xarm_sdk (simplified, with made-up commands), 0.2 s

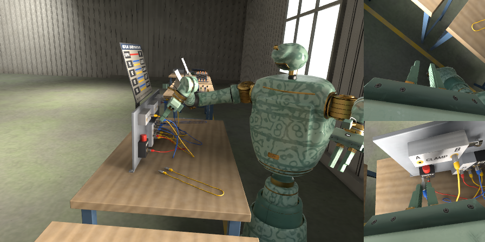R 546 -396 1102, 42 -41 -81, -70 -71 -1, 13. L 386 332 1069, 38 -15 -91, -38 -93 0, 25. Base. Camera 1324 545 1429, -67 -69 -27, -72 69 4
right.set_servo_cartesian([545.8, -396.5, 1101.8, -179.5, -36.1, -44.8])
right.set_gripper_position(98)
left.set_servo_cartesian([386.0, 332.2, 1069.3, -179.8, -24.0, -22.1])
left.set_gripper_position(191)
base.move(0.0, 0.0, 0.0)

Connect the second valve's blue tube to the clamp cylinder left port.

right.set_servo_cartesian([553.6, -407.6, 1101.4, -178.9, -36.0, -48.6])
right.set_gripper_position(3)
left.set_servo_cartesian([385.8, 332.0, 1069.3, -179.8, -24.0, -22.1])
base.move(0.1, -0.1, 0.0)
